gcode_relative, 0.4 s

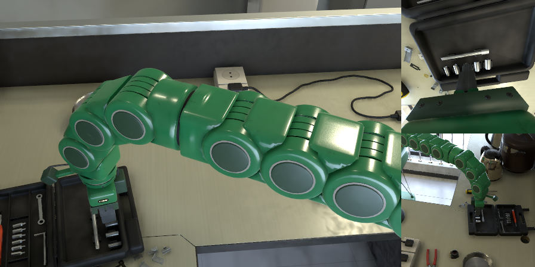R 419 777 38, 0 0 -100, 98 19 0, 0. Camera -129 637 759, 73 -6 -68, -8 -100 0

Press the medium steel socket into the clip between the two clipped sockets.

G91 G1 X37.8 Y7.9 Z3.2 A3.4 B-2.2 C0.0 S0.0
